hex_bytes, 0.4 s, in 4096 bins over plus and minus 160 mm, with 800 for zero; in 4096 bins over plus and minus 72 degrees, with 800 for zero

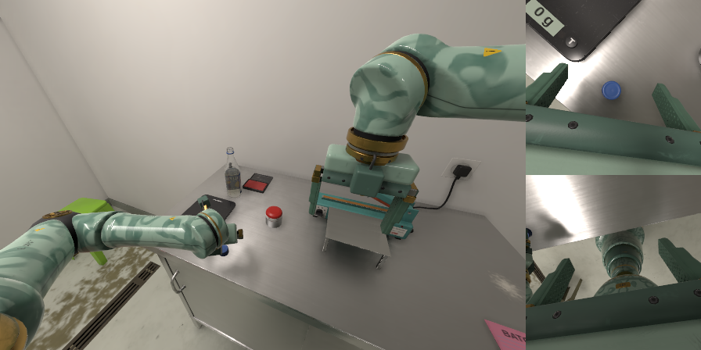R 151 227 227, 0 100 0, 93 0 -37, 110. L -131 445 351, -9 81 58, 99 0 15, 110. Head 22 32. Camera 510, 0 53 85, 100 0 0

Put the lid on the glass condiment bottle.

8018008008008008000006DA83B9728008087FE8B2800800
